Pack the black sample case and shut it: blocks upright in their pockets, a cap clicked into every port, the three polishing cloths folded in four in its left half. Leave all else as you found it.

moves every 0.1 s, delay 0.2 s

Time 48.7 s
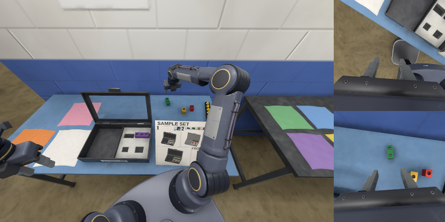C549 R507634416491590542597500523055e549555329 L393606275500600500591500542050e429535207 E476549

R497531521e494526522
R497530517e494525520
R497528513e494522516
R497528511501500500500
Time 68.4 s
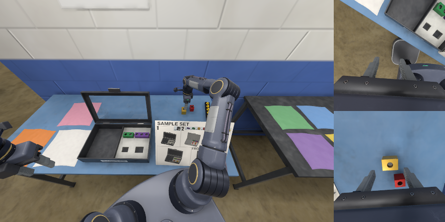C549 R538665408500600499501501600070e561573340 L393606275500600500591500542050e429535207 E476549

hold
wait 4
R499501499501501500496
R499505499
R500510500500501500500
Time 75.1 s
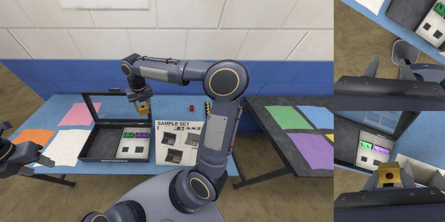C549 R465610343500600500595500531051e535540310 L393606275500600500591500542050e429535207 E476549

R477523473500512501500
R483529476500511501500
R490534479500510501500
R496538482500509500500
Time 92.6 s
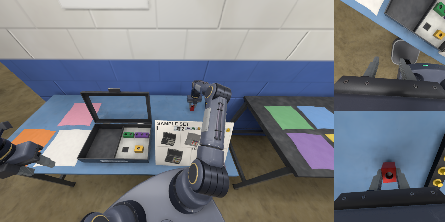C549 R556676416499600500600501503032e559581345 L393606275500600500591500542050e429535207 E476549

R494464493500497500500
R490462490499496500500
R487458487500496500500
R486457485500496500500
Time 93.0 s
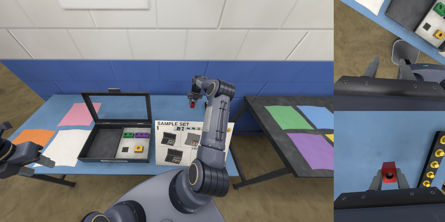C549 R554663414499600500600501506032e558572340 L393606275500600500591500542050e429535207 E476549

R484455483500495500500
R483454483500494500500
R484455483499494500500
R483456483499494500500
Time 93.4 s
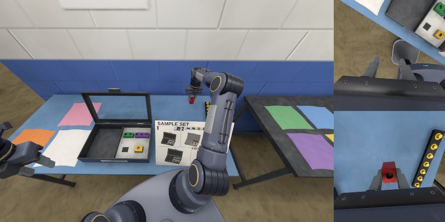C549 R548645407499600501599501513032e557560332 L393606275500600500591500542050e429535207 E476549

R482458482500494500500
R479461480500493500500
R475466478500492500500
R471472476500492500500
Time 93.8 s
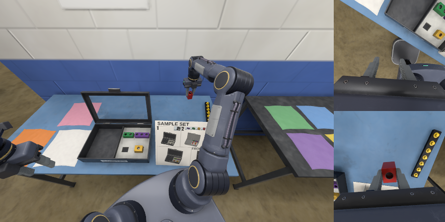C549 R540626400499600500598501522032e555551323 L393606275500600500591500542050e429535207 E476549

R467477474500491500500
R465482472499490500500
R462484471500489500500
R462486470500489500500
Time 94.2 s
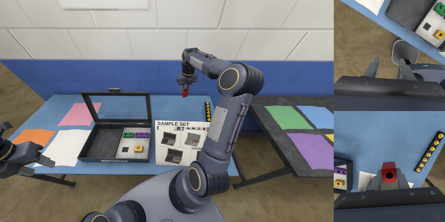C549 R527615390500600500594500535032e553545316 L393606275500600500591500542050e429535207 E476549

R461486470500489500500
R462486471500489500500e497496493
R461486470500488501500
R462486470499489501500
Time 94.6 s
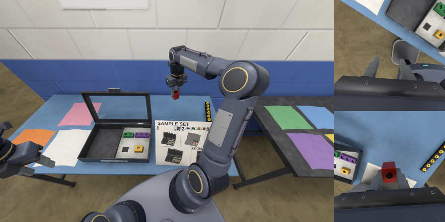C549 R510609378500600501587500549032e551541311 L393606275500600500591500542050e429535207 E476549

R462487470499489500500
R461489470500488500500
R462494471500488500500
R461498471500488500500
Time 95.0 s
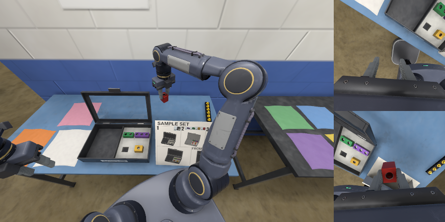C549 R493604365500600500577500564032e548540309 L393606275500600500591500542050e429535207 E476549

R461503472500488500500
R461507471500487501500
R461510472500486501500
R461512472500486500500
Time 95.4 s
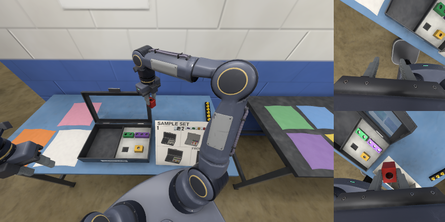C549 R476604353500600500564500577032e541540311 L393606275500600500591500542050e429535207 E476549

R461513472500486500500
R462513472500486501500
R463514473500486501500
R464516474500486500500
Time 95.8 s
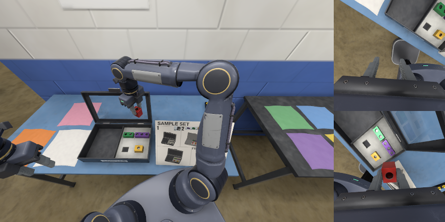C549 R459610341500600500546500589032e530542314 L393606275500600500591500542050e429535207 E476549

R468521477500487500500
R472527479500487501500
R477533482500486501500
R481537484500487501500
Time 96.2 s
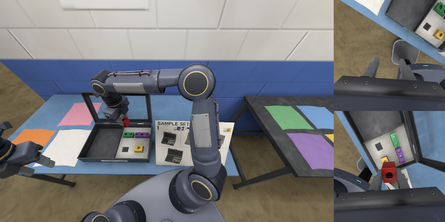C549 R443619331500600500527500596032e518546316 L393606275500600500591500542050e429535207 E476549

R485540486499488501500e480517511
R489540490500490501500e483517512
R493539493500493501500
R496536493500495500500
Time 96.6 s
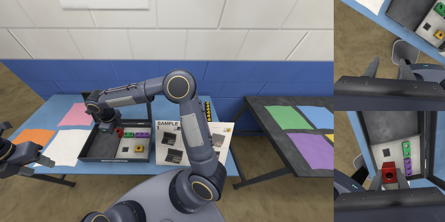C549 R435635324499600499508501600032e509553321 L393606275500600500591500542050e429535207 E476549

R499535495500497500500
R500531497
R501525498
R502520498
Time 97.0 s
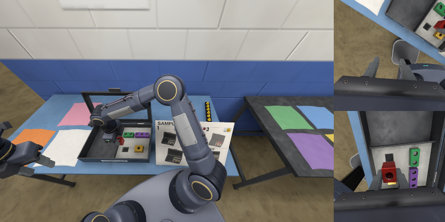C549 R433652322499600499502501600032e503559323 L393606275500600500591500542050e429535207 E476549

R502514499
R501508499
R501504499
hold
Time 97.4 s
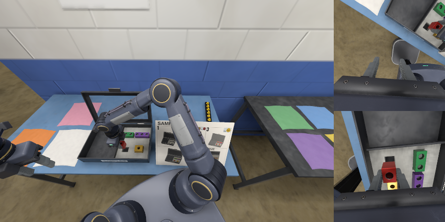C549 R433660322499600499502501600032e501561324 L393606275500600500591500542050e429535207 E476549

hold
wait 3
R502498500
hold
R502499500
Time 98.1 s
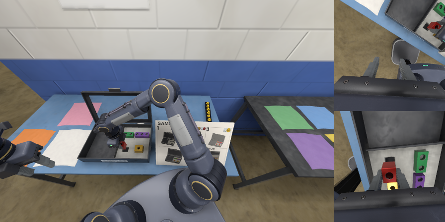C549 R433661322499600499502501600032e501561324 L393606275500600500591500542050e429535207 E476549

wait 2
R501500500
R501502500
R501505500
R502507500
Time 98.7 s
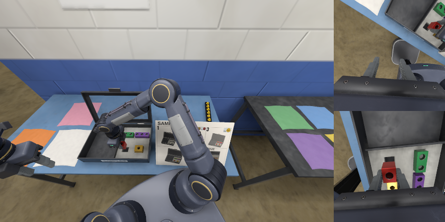C549 R433662322499600499502501600032e500561324 L393606275500600500591500542050e429535207 E476549

R502509500
R501510500
R501511500
R501511500
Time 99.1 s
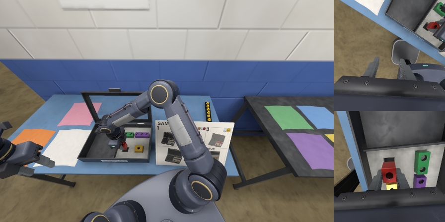C549 R433666322499600499502501600032e499563325 L393606275500600500591500542050e429535207 E476549

R501509500
R501508499
R501505500
R501503500
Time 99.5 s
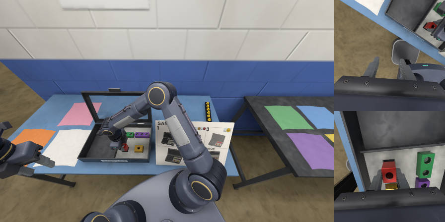C549 R433670322499600499502501600032e497566326 L393606275500600500591500542050e429535207 E476549

R501501500
hold
hold
R501499499
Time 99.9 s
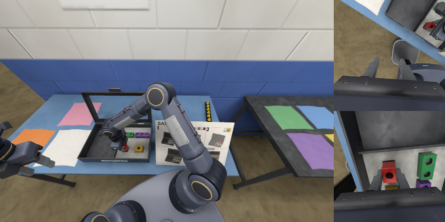C549 R433672322499600499502501600032e497566326 L393606275500600500591500542050e429535207 E476549

R501500499
hold
R501501499
R501502499
R501503500
R501503500
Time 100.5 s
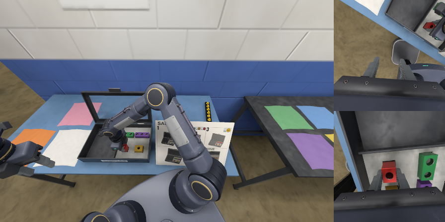C549 R433673322499600499502501600032e496567326 L393606275500600500591500542050e429535207 E476549

R502503500
R502502499
R501502499
R501503499
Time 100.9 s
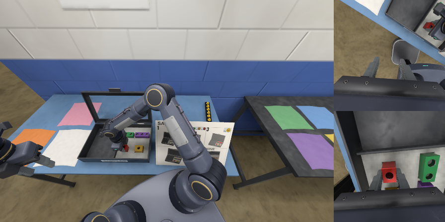C549 R433674322499600499502501600032e496567326 L393606275500600500591500542050e429535207 E476549

R501503500
R501503500
R501503499
R501503499
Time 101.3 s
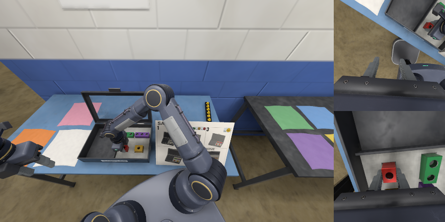C549 R433676322499600499502501600032e495568326 L393606275500600500591500542050e429535207 E476549

R501503499
R501503500
R501503500
R501504500
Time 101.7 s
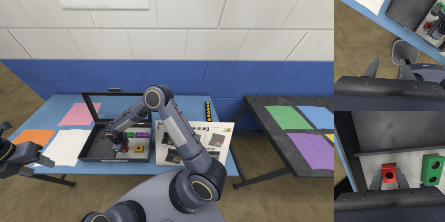C549 R433678322499600499502501600032e494569327 L393606275500600500591500542050e429535207 E476549

R501499500
hold
hold
hold
hold
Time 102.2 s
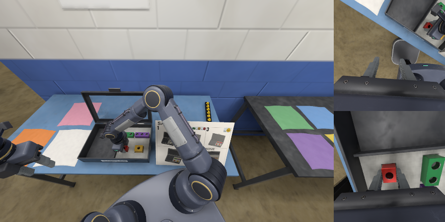C549 R433677322499600499502501600032e494569326 L393606275500600500591500542050e429535207 E476549

hold
R501499500500500500514
hold
hold
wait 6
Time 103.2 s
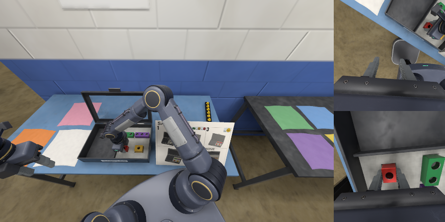C549 R433677322499600499502501600039e494569326 L393606275500600500591500542050e429535207 E476549

R502500499
hold
hold
R501499500
R501497500
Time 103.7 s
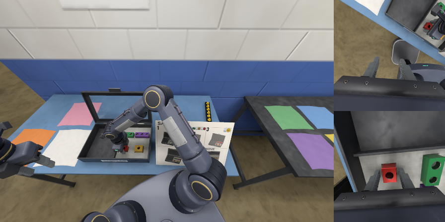C549 R433678322499600499502501600046e494569326 L393606275500600500591500542050e429535207 E476549

R501495499
R501490499
R501485499
R502479500
R503472501500501500489
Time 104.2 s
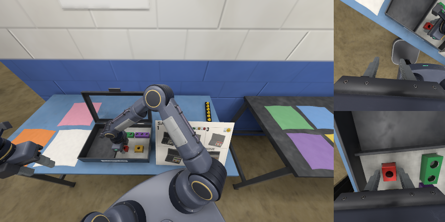C549 R433675322499600499502501600046e496567326 L393606275500600500591500542050e429535207 E476549

R504467502500502500500
R506462504500504500500
R508458506500505500500
R509455507500506500500
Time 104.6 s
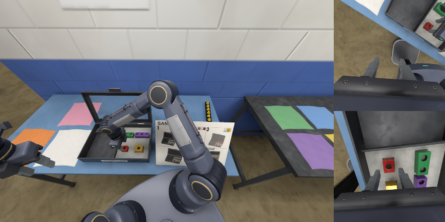C549 R434662323499600499504501600035e502560324 L393606275500600500591500542050e429535207 E476549

R511454509500507500500
R513455510500508499500
R518458512500509499500
R522461515500510500500
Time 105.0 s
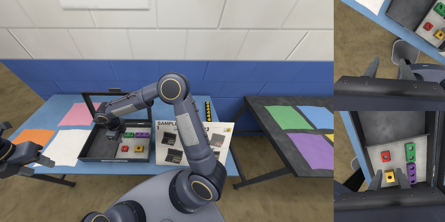C549 R438643327499600500514500599035e511552320 L393606275500600500591500542050e429535207 E476549

R528466518500511500500
R533471520500513500500
R536475521500514500500
R539476522500515499500
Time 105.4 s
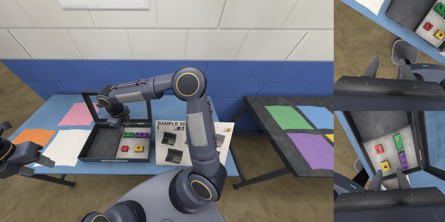C549 R448627334499600500529501596035e524545317 L393606275500600500591500542050e429535207 E476549

R540477523500515499500
R540477523500514500500e529494493
R539477523500514500500
R539477523500515500500
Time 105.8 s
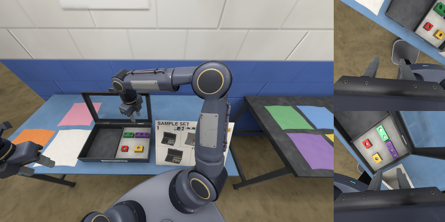C549 R464617344499600500550500587035e537541313 L393606275500600500591500542050e429535207 E476549

R539480522500515499500
R540485520500514499500
R543491520500514500500
R544496518500514500500
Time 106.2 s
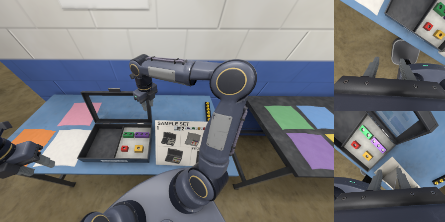C549 R481608354499600500568501574035e546539308 L393606275500600500591500542050e429535207 E476549

R546501518500514500500
R546505516500514500500
R546507515500514499500
R546508515500513499500
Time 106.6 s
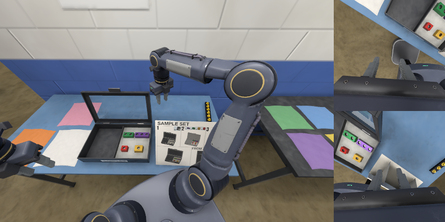C549 R500607362499600500581501558035e553538304 L393606275500600500591500542050e429535207 E476549

R547508516500513500500
R547508515500514500500
R548508515501514500500
R546508515501513500500
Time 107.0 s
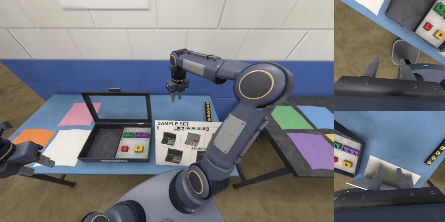C549 R520611369499600499592501540035e558538301 L393606275500600500591500542050e429535207 E476549

R546509515500513499500
R545510514500513499500
R544513512500513500500
R542517508500512500500
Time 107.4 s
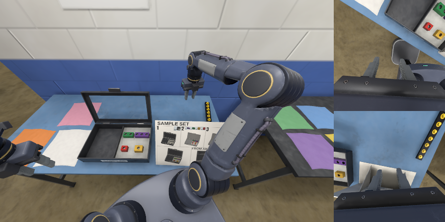C549 R540615376499600500598501521035e560539303 L393606275500600500591500542050e429535207 E476549

R539524504500510500500
R538529501501509500500
R535532499501508499500
R534535496500508499500
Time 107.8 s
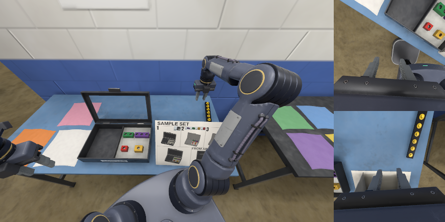C549 R558624380499600500600501504035e562541306 L393606275500600500591500542050e429535207 E476549

R533537495500507500500
R533537495500507500500
R530536495500507500500
R526536496501506500500
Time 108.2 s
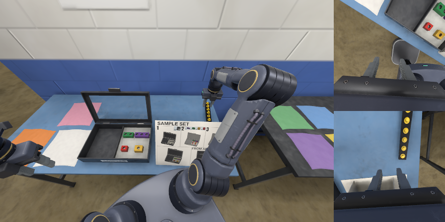C549 R573640379499600500600501492035e565545311 L393606275500600500591500542050e429535207 E476549

R520534496501504500500
R515534495
R510534495500501499500
R506532496
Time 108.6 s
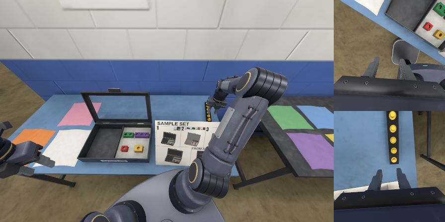C549 R583655377499600500599501485035e569551317 L393606275500600500591500542050e429535207 E476549

R504528496
R503522497
R502516498
R501511498
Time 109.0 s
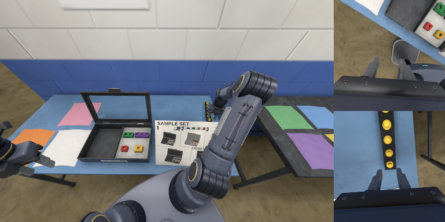C549 R585669376500600500599500484035e570556322 L393606275500600500591500542050e429535207 E476549

R500505498e505503500
Re505501499
hold
R500499499
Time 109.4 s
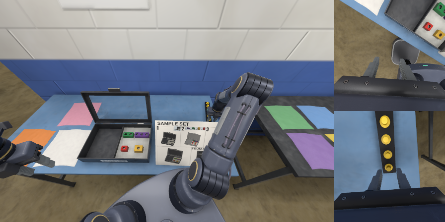C549 R586673375500600500599500484035e572558323 L393606275500600500591500542050e429534207 E476549

hold
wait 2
R499499498
hold
hold
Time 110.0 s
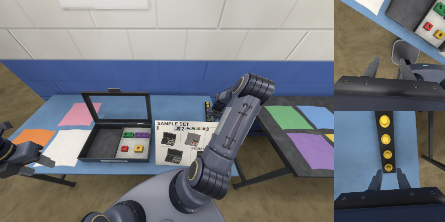C549 R586674375500600500599500484035e572558323 L393606275500600500591500542050e429535207 E476549

R500499499500500500491
R499501499
R499503499
R499507499
R500509499
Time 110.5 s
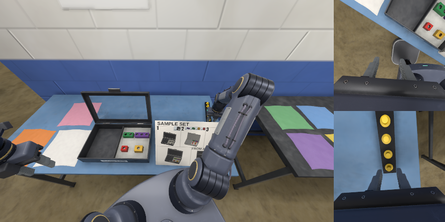C549 R585674375500600500599500484035e572558324 L393606275500600500591500542050e429535207 E476549

R500510499
R500509499501501500500
R499508499
R499507499
